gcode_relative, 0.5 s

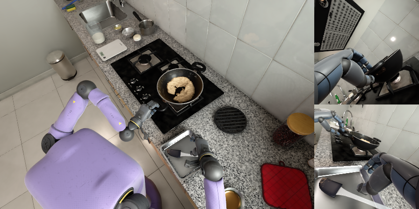R 471 -318 85, 4 39 -92, 91 36 19, 42, tips 17 12 106, 26 69 106, 7 69 106. L 537 -60 128, 82 -2 -57, -57 2 -82, 15, tips 17 -22 106, 26 -52 107, 7 -52 107. Camera 201 -420 891, 39 39 -83, 57 -81 -12

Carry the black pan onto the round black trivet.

T1 G91 G1 X25.3 Y7.9 Z14.4 A2.2 B-14.1 C14.3 S41.9
T2 G91 G1 X1.7 Y8.0 Z-0.3 A-0.1 B0.1 C-2.2 S13.6
T2 M100 (index) 0.0 2.3 0.3
T2 M100 (middle) 0.0 -2.1 0.1
